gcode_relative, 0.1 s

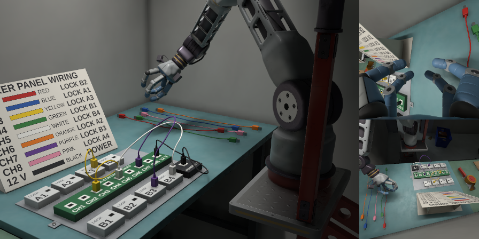R 924 -209 150, 52 50 -69, 4 -83 -56, 46, tips 18 -30 130, 18 32 130, -18 20 146, -18 -20 147. Base. Camera 50 986 533, 50 -81 -31, -85 -53 1

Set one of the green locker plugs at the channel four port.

G91 G1 X13.2 Y-18.7 Z-6.6 A-4.4 B-6.2 C-0.1 S46.2
